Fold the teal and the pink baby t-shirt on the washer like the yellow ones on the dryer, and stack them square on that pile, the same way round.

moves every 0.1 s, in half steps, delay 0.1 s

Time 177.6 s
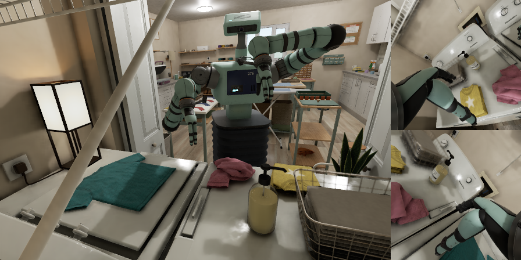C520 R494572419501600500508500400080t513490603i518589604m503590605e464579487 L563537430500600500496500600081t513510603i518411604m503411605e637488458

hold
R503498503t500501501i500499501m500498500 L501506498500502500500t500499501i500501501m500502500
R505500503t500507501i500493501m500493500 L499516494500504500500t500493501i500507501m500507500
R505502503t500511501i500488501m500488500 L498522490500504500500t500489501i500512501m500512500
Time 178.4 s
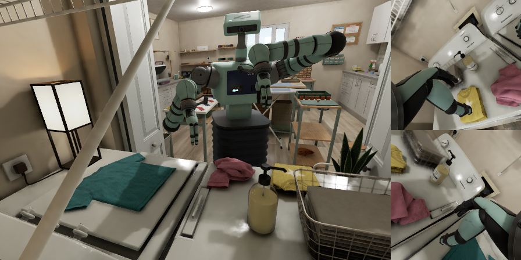C520 R495574419501600500508500400056t513506605i518575606m503573605e464579488 L561545426500600500501500600056t513494605i518425606m503427605e636495455

R507506502499500502500t500504500i500496500m500496500 L494540483500510502500t500495500i500511500m500505500
R507508502t500501500i500500499m500499500 L493542481500508502500t500496500i500504500m500504500
R509508504t500509499i500495499m500497499 L493544481500508500500t500501500m500501500
R509508504t500501500i500498500m500499500 L493544481498510500500t500491499i500505499m500505499
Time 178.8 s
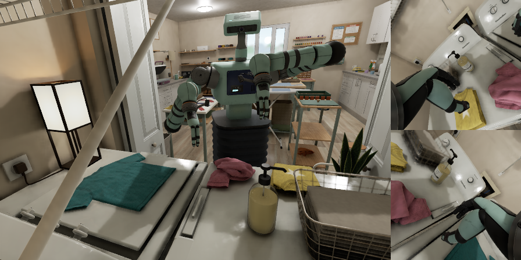C520 R496576419499600500508500400046t513511605i518570605m504569605e466581489 L559555422500600501507499600039t513487605i518435606m504435605e636503453

R507508502t500506499i500495500m500497499 L493542481498510500500t500499500i500502500m500501500
R507508502t500497500i500500501m500500501 L492542483498508500500t500494499i500505499m500503499
R507508504m500501500 L492540483499508502500t500502500i500499500m500499500
R507506504i500501500 L494538483500508502500
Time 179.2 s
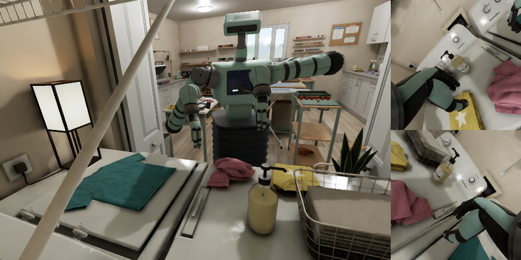C520 R498579419500600500508500400040t513514604i518567605m504567605e467583490 L557565417500600500514500599031t513482604i518439605m504438605e635512451

R507506502 L494536485500508500500
R507506502 L496530484498506500500
R505504503 L495526487498506500500
R505502503e511506502 L496524491500506500500
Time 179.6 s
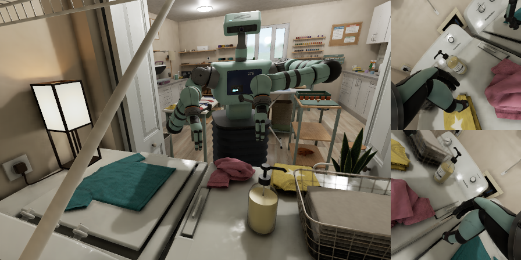C520 R499581419499600500508500400043t513512604i518567605m504568605e468584491 L555573413500600500519500598035t513484604i518437605m504437605e634520450

R505502503 L499518494
L501508498
hold
hold
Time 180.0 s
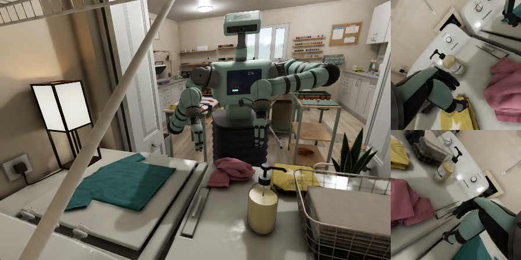C520 R499582419500600500508500400043t513512604i518567605m504568605e469585492 L555577412500600500521500598035t513485604i518437605m504437605e633523450

L501498504
hold
B501498496
L502496501 B502493485
B503486470
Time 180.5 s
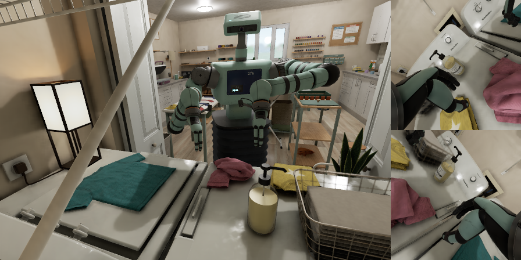C520 R498581420499600500507500400043t513512604i518567605m504568605e469585492 L553577412500600500522500598035t513485604i518437605m504437605e632523450

B504480456
B505474444
B505470436
B505468431
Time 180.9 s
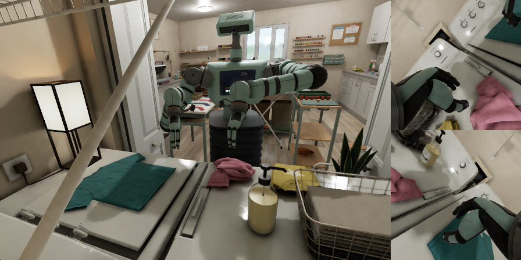C520 R473582428499600500492500400043t513512604i518567605m504568605e456585502 L526577412500600500536500593035t513485604i518437605m504437605e613523440

B505468432
L505496504498502501500 B505470436
L506496503 B505474444
B504479455
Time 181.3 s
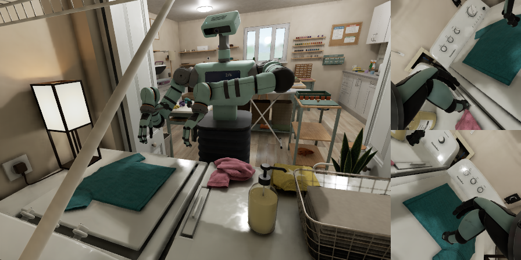C520 R439582447500600500472500404043t513512604i518567605m504568605e439585523 L488577420500600500555500584035t513485604i518437605m504437605e580523430

B503486469
B501493484
hold
hold
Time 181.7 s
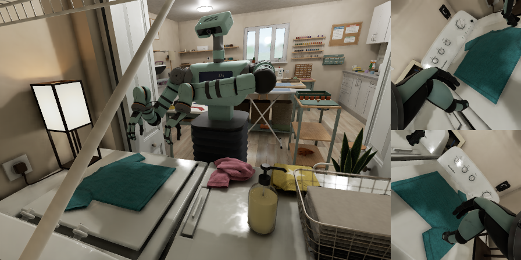C520 R428582456500600500465500406043t513512604i518567605m504568605e432585534 L474577425500600500561500579035t513485604i518437605m504437605e563523427

hold
hold
hold
hold
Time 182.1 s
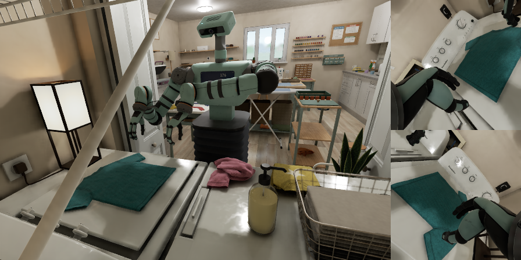C520 R429582455499600500465500406043t513512604i518567605m504568605e432585534 L476577425500600500561500579035t513485604i518437605m504437605e563524427

hold
hold
hold
R504498502e490496503 L504500502
